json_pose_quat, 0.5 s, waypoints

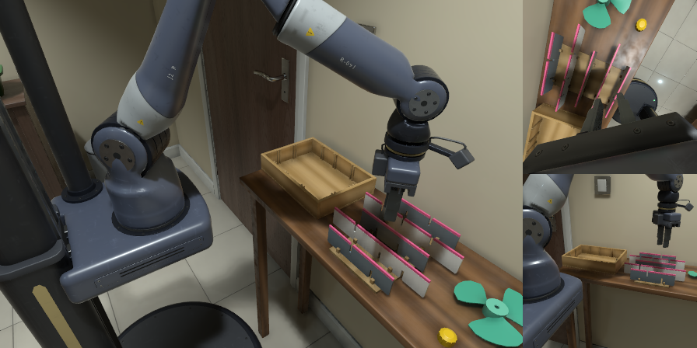R 434 -312 170, 0 0 -100, -75 -67 0, 27. Base. Camera -13 -619 590, 41 72 -56, 86 -51 -3
{"arm": {"position": [0.434, -0.312, 0.170], "rotation": [0.001, 0.913, -0.408, -0.002], "gripper": 0.027}, "base": [0.000, 0.000, 0.000]}

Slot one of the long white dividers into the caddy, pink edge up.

{"arm": {"position": [0.530, -0.296, 0.113], "rotation": [0.003, 0.766, -0.642, -0.001], "gripper": 0.024}}
